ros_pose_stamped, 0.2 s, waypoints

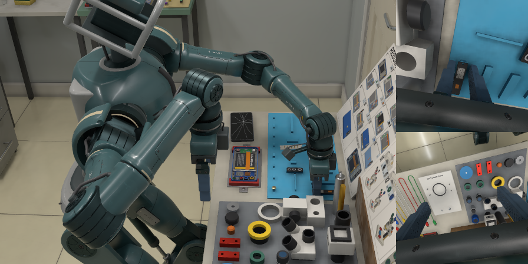R 270 -306 327, 0 0 -100, -1 100 0, 110. L 522 17 24, 0 0 -100, 0 100 0, 23. Base. Camera 397 -1193 1061, -13 81 -57, 99 11 -6
right_pose: {position: {x: 0.2702, y: -0.3058, z: 0.3268}, orientation: {x: 0.004, y: -1.000, z: -0.002, w: 0.002}}
right_gripper: {position: 0.1100}
left_pose: {position: {x: 0.5224, y: 0.0169, z: 0.0240}, orientation: {x: 0.002, y: -1.000, z: -0.002, w: 0.001}}
left_gripper: {position: 0.0230}
base: {forward: 0.0000, left: 0.0000, turn_left: 0.000}

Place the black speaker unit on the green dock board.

right_pose: {position: {x: 0.2704, y: -0.3058, z: 0.3268}, orientation: {x: 0.000, y: -1.000, z: 0.000, w: 0.000}}
left_pose: {position: {x: 0.5223, y: 0.0169, z: 0.0241}, orientation: {x: 0.002, y: -1.000, z: -0.001, w: 0.001}}
left_gripper: {position: 0.0160}
base: {forward: 0.0003, left: -0.0003, turn_left: 0.000}
